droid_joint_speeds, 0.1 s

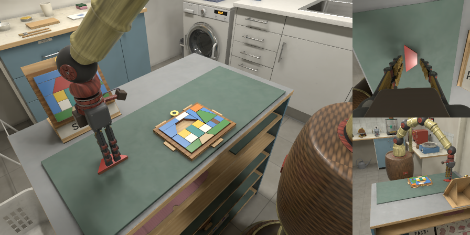R joints -26 36 29 69 0 45 -48, 643 304 60, 0 0 -100, 96 -28 0, 52. Torso joints 254. Camera 205 543 545, 46 -62 -63, -82 -57 -4

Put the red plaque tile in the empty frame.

[0.00, 0.03, 0.01, -0.01, 0.00, -0.03, 0.00, 0.60, 0.000]
